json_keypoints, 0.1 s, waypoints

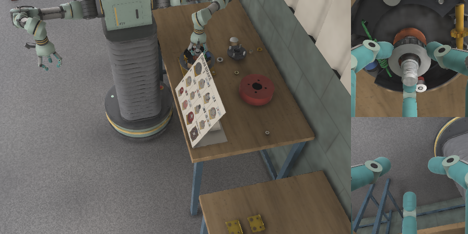R 379 -450 272, 0 0 -100, -64 77 0, 50, tips 0 -33 147, 29 16 147, -29 17 147. L 307 367 123, 0 0 -100, 24 -97 0, 42, tips 0 29 146, 25 -15 146, -25 -14 146. Base. Camera 1788 -127 1518, -59 14 -80, 24 97 0
{"right": {"points": [379.2, -449.7, 391.7, 401.8, -476.7, 271.8, 356.9, -423.2, 271.6], "thumb": [0.0, -32.8, 146.7], "index": [28.6, 16.4, 146.8], "middle": [-28.5, 16.8, 146.9]}, "left": {"points": [307.0, 366.7, 243.3, 314.5, 337.0, 123.2, 299.7, 397.3, 123.4], "thumb": [0.0, 29.2, 146.3], "index": [25.0, -14.7, 146.3], "middle": [-25.2, -14.3, 146.4]}, "base": [0.0, 0.0, 0.000]}

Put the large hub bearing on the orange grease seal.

{"right": {"points": [378.8, -450.2, 392.0, 401.9, -476.6, 272.0, 357.1, -422.6, 272.0], "thumb": [0.0, -33.6, 146.9], "index": [28.3, 16.8, 146.9], "middle": [-28.0, 16.8, 146.9]}, "left": {"points": [307.3, 367.0, 221.1, 313.4, 344.3, 101.0, 301.1, 390.6, 101.2], "thumb": [0.0, 13.3, 140.7], "index": [4.8, -2.9, 136.8], "middle": [-4.5, -3.8, 137.4]}, "base": [-0.7, 0.2, 0.000]}
